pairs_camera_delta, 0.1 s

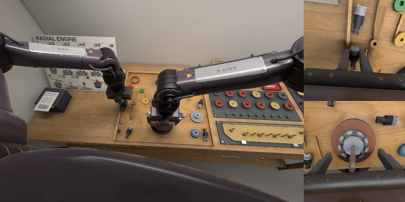R 50 97 607, 1 47 88, 100 4 -3, 110. L -152 11 702, 1 52 85, 100 3 -3, 23. Base. Head 13 58. Camera 650, 0 -53 -85

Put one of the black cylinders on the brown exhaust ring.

R: position x=+4 y=-27 z=-35 rotation rx=-0.1 ry=-1.3 rz=-2.2 | L: position x=+6 y=-9 z=-24 rotation rx=-0.4 ry=-1.9 rz=-2.6 grip=-14
